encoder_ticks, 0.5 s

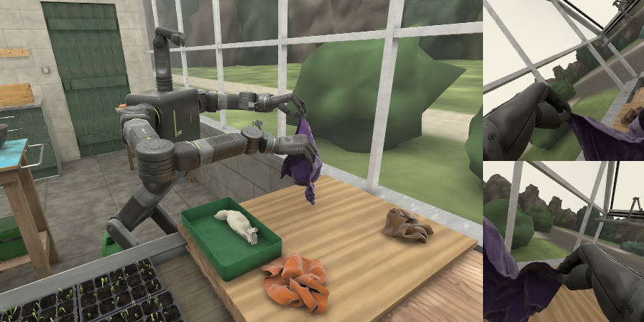R joints 84 44 -87 105 -164 37 -84, 610 -68 1033, 46 50 -74, 83 4 55, 0, tips 14 40 125, 22 52 126, 4 49 126, -13 47 121, -28 49 109. L joints 86 32 -76 123 4 -100 79, 548 107 1137, 73 13 -67, -66 -11 -74, 0, tips 14 -41 125, 22 -52 126, 4 -52 125, -13 -47 122, -28 -49 109. Torso joints 281. Base. Camera 743 -998 1379, -35 86 -36, 93 37 -4
3006,2546,1059,3241,186,2474,1093,0,14,40,125,22,52,126,4,49,126,-13,47,121,-28,49,109,3027,2417,1178,3443,2089,908,2948,0,14,-41,125,22,-52,126,4,-52,125,-13,-47,122,-28,-49,109,281,0,0,2048

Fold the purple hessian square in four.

2863,2562,1262,3226,196,2380,786,0,16,52,121,21,44,123,5,44,124,-13,47,121,-28,49,109,3006,2435,1164,3462,2067,911,2963,0,16,-53,121,21,-44,123,5,-48,124,-12,-47,122,-28,-49,109,281,0,0,2048
